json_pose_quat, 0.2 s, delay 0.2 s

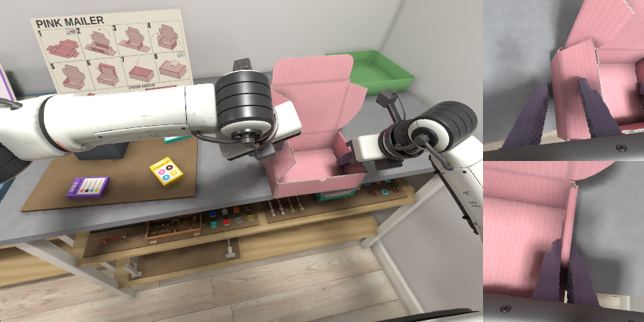R 483 -344 826, 51 -1 -86, 0 -100 1, 9. L 479 -119 908, 51 -29 -81, 2 -94 34, 42. Base. Head -9 49. Camera 146 -11 1258, 65 -10 -75, -15 -99 0
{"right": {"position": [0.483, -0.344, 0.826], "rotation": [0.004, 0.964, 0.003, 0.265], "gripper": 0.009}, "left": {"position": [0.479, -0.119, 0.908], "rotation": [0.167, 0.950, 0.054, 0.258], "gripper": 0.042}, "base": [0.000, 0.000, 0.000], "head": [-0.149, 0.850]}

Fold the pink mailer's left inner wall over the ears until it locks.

{"right": {"position": [0.482, -0.340, 0.819], "rotation": [-0.004, 0.966, 0.009, 0.258], "gripper": 0.000}, "left": {"position": [0.480, -0.142, 0.861], "rotation": [0.096, 0.961, 0.032, 0.258]}}
